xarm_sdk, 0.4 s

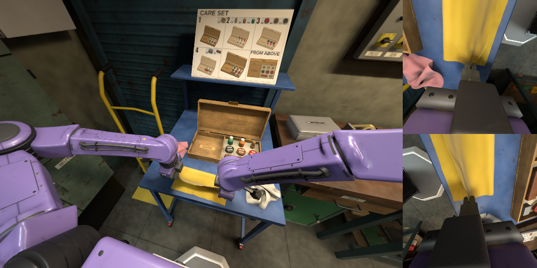R 381 -7 871, 20 0 -98, 98 -2 20, 2. L 389 216 871, 10 -1 -100, -100 2 -10, 2. Base. Camera 129 23 1412, 70 20 -69, 27 -96 0
right.set_servo_cartesian([381.2, -7.2, 870.9, 168.4, -0.1, 88.7])
right.set_gripper_position(16)
left.set_servo_cartesian([388.5, 216.1, 870.9, -174.5, -0.2, -91.2])
left.set_gripper_position(16)
base.move(0.0, 0.0, 0.0)

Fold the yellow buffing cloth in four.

right.set_servo_cartesian([364.9, -7.4, 845.3, 165.3, 0.2, 88.7])
right.set_gripper_position(4)
left.set_servo_cartesian([372.1, 216.0, 845.3, -172.3, -0.1, -91.3])
left.set_gripper_position(1)
base.move(0.1, 0.0, 0.0)
